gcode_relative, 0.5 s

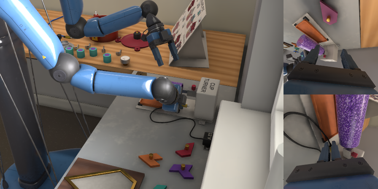R 600 31 50, 14 69 -71, -2 72 69, 11. L 509 207 130, 50 -40 -77, 62 78 0, 70. Base. Camera 788 -1021 820, -25 79 -57, 95 30 0

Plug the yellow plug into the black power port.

T1 G91 G1 X10.4 Y0.9 Z0.0 A0.5 B0.5 C-0.9 S0.2
